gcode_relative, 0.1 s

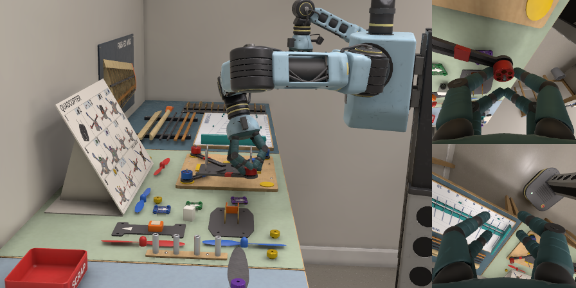R 326 -423 254, 0 0 -100, -70 71 0, 42, tips 19 -29 131, 19 29 131, -19 29 131, -19 -29 131. L 332 204 89, -36 33 -87, -87 -47 18, 26, tips 18 20 130, 19 -22 131, -19 -6 126, -19 6 126. Base. Camera 9 1534 509, 29 -92 -26, -95 -31 2

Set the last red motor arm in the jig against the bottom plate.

T1 G91 G1 X0.0 Y-0.4 Z-0.1
T2 G91 G1 X-3.7 Y-20.4 Z-5.6 A-0.5 B-0.2 C-8.4 S11.0
